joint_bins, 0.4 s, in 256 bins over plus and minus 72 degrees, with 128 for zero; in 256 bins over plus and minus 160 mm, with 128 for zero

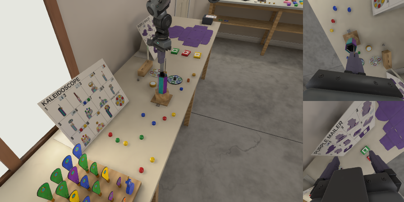R joints 9 11 -20 108 17 -107 38, 479 -204 372, 16 -10 -98, -56 -83 -1, 94. L joints 68 80 -116 117 -47 -23 -1, 259 406 272, 0 0 -100, 87 -50 0, 2. Torso joints 746. Base. Camera -36 1244 778, 29 -68 -67, -92 -38 -1

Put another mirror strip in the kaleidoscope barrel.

128 128 128 128 128 128 128 255 116 115 124 111 145 129 123 0 128 128 128 128
